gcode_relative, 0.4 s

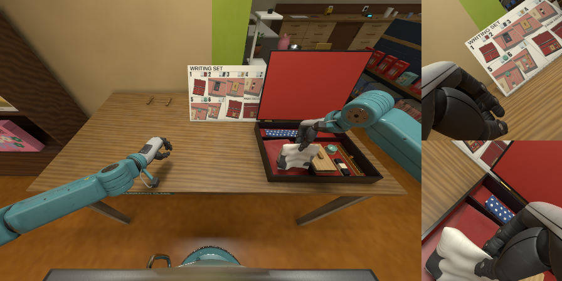R 480 -335 953, -21 7 -97, 98 -1 -21, 0, tips 15 36 126, 21 52 126, 4 50 127. L 492 174 906, 46 -25 -85, -85 13 -50, 4, tips 15 -37 124, 21 -57 126, 4 -56 125. Base. Head 0 49. Camera 146 0 1363, 66 0 -75, 0 -100 0

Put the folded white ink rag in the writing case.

T1 G91 G1 X-14.7 Y0.0 Z-15.0 A-0.2 B-0.1 C0.0 S0.0
T2 G91 G1 X0.0 Y0.0 Z0.0 A0.0 B0.0 C0.0 S4.1
